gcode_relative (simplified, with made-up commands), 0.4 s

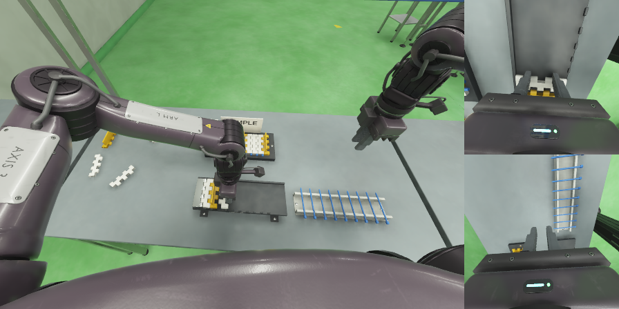R 421 -400 247, 0 0 -100, -99 17 0, 19. L 375 -20 62, -2 1 -100, -99 16 3, 44. Base. Camera 126 -9 665, 56 -5 -83, -8 -100 0

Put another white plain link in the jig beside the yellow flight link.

T2 G91 G1 X1.5 Y7.5 Z-2.9 A0.0 B-1.1 C0.0 S33.7
